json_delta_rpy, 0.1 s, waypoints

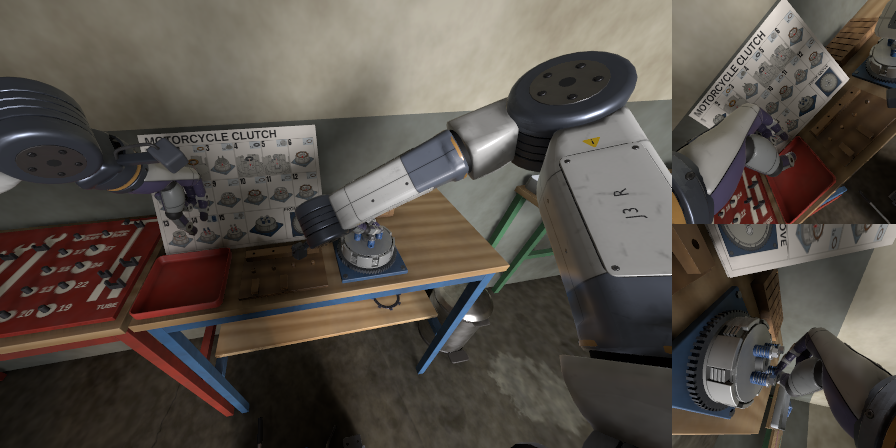R 532 -184 935, 3 -76 -64, 100 -3 8, 0, tips 16 38 123, 16 54 125, 6 45 65, -10 42 58, -22 41 52. L 497 178 1033, 0 0 -100, -97 26 0, 11, tips 15 -28 124, 15 -66 126, 7 -43 74, -10 -40 66, -22 -39 59. Base. Camera 133 -14 1307, 75 -13 -65, -18 -98 0

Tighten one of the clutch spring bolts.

{"right": {"position": {"x": -0.2, "y": -1.0, "z": 0.0}, "rotation": {"roll": -0.1, "pitch": 0.1, "yaw": 0.0}, "thumb": {"thumb_x": 5.0, "thumb_y": 28.0, "thumb_z": -14.0}, "index": {"index_x": 7.0, "index_y": -30.0, "index_z": -18.0}, "middle": {"middle_x": 0.0, "middle_y": -0.1, "middle_z": -0.4}, "ring": {"ring_x": 0.0, "ring_y": 1.0, "ring_z": -1.2}, "little": {"little_x": 0.3, "little_y": 0.2, "little_z": -0.3}}, "left": {"position": {"x": 0.7, "y": -0.8, "z": -0.2}, "rotation": {"roll": 0.1, "pitch": 0.0, "yaw": 0.0}, "grip": 0.13, "thumb": {"thumb_x": 0.2, "thumb_y": 0.9, "thumb_z": 0.4}, "index": {"index_x": -0.1, "index_y": 0.2, "index_z": 0.0}, "middle": {"middle_x": -0.1, "middle_y": -0.1, "middle_z": -0.8}, "ring": {"ring_x": -0.1, "ring_y": 0.1, "ring_z": -0.8}, "little": {"little_x": 0.9, "little_y": 0.0, "little_z": 0.1}}, "base": {"forward": -0.2, "left": 0.0, "turn_left": 0.0}}
